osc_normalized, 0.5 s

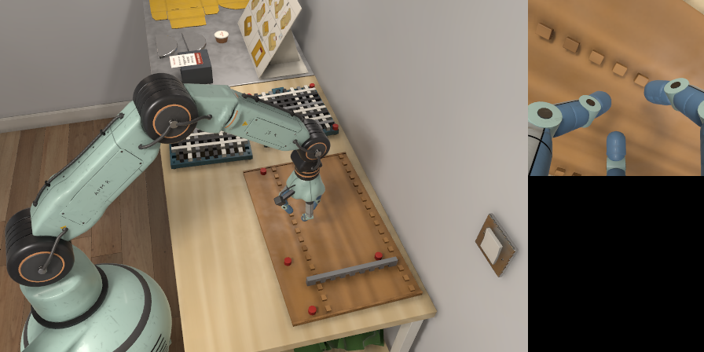R -350 -497 84, 0 0 -100, 71 -71 0, 38, tips 0 -13 147, 29 18 146, -29 17 146. Base. Camera -702 254 1073, 37 -59 -72, -85 -53 0

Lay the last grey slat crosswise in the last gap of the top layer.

[-0.692, 0.217, -0.016, 0.000, 0.004, 0.029, 0.46, 0.000, 0.000, 0.000, 0.000, 0.000, 0.000, 0.000, 0.000, 0.000, 0.000, 0.000, 0.000]
